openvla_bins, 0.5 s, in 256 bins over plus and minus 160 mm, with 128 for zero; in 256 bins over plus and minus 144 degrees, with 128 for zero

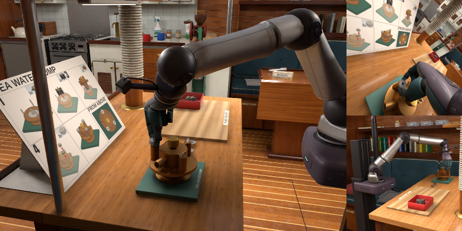R -47 61 735, -1 94 35, -33 -33 88, 9, tips 15 30 124, 16 63 125, 6 45 63, -10 43 56, -22 42 51. Base. Camera 432, 1 -93 -36

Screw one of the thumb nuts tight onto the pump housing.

128 128 128 128 136 131 46 126 113 131 127 142 131 128 128 128 128 128 128 128 128 128 128 128 128
